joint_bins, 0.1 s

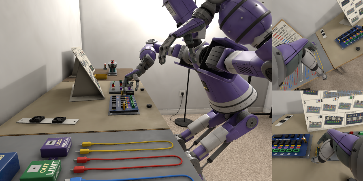R joints 143 57 -121 138 -143 52 -50, 476 -81 40, 8 57 -82, 97 -25 -8, 38, tips 15 11 124, 15 83 126, 6 43 74, -10 40 66. L joints 147 97 -61 127 100 -100 31, 348 367 259, 0 0 -100, -100 0 0, 96, tips 15 12 123, 21 -106 124, 4 -106 125, -13 -107 122. Torso joints 281. Base. Camera 565 965 317, -11 -96 -26, -99 12 1

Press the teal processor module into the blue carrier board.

126 133 127 124 127 113 116 100 128 128 128 128 128 128 128 128 128 128 128 128 128 128 128 128 128 128 128 255 128 128 128 128 128 128 128 128 128 128 128 128 128 128 128 128
